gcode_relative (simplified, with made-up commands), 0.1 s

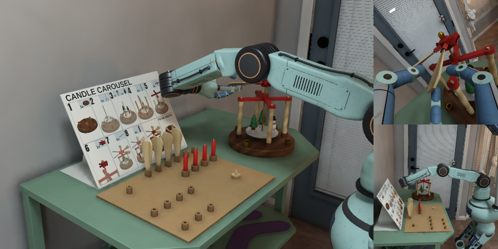R 562 -247 1051, -42 -90 -11, -40 29 -87, 43, tips 0 -30 146, 25 15 146, -25 15 146. Base. Camera -200 1002 1436, 58 -74 -35, -78 -62 2

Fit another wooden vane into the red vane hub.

G91 G1 X0.2 Y9.2 Z4.0 A0.8 B-0.4 C0.2 S43.7
